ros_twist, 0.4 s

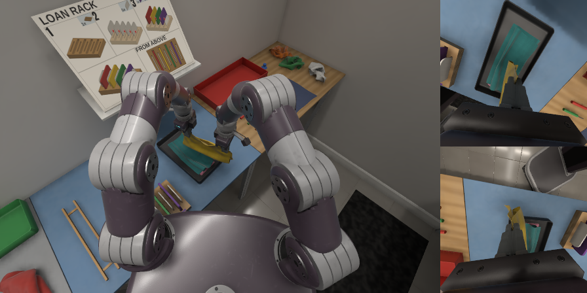R 455 18 970, 1 0 -100, -93 36 0, 3. L 522 192 973, 2 2 -100, 93 -37 1, 3. Base. Head 5 57. Camera 13 6 1678, 54 4 -84, 8 -100 0

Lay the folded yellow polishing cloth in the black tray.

right_twist: {linear: {x: 0.030, y: 0.058, z: -0.034}, angular: {x: 0.01, y: 0.00, z: -0.20}}
right_gripper: {position: 0.000}
left_twist: {linear: {x: 0.063, y: 0.043, z: -0.035}, angular: {x: 0.04, y: -0.03, z: -0.18}}
left_gripper: {position: 0.000}
cmd_vel: {linear: {x: 0.000, y: 0.000}, angular: {z: 0.000}}
head: {pan: 0.00, tilt: 0.00}
